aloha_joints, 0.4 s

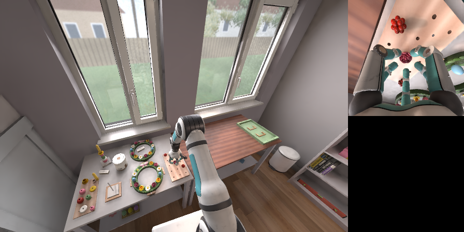R joints 1 54 96 1 31 -77, 608 -5 64, 0 1 -100, 25 97 0, 44, tips 0 -30 146, 28 -10 147, 17 24 147, -18 25 146, -29 -9 146. Torso joints 702. Camera 29 163 965, 79 -22 -58, -26 -96 0
[0.012, 0.939, 1.670, 0.013, 0.535, -1.346, 0.28, 0.000, -0.030, 0.146, 0.028, -0.010, 0.147, 0.017, 0.024, 0.147, -0.018, 0.025, 0.146, -0.029, -0.009, 0.146, 0.702]

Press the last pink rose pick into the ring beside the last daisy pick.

[0.010, 0.984, 1.648, 0.007, 0.509, -1.340, 0.28, 0.000, -0.030, 0.146, 0.028, -0.009, 0.147, 0.017, 0.024, 0.147, -0.018, 0.024, 0.146, -0.029, -0.009, 0.147, 0.702]
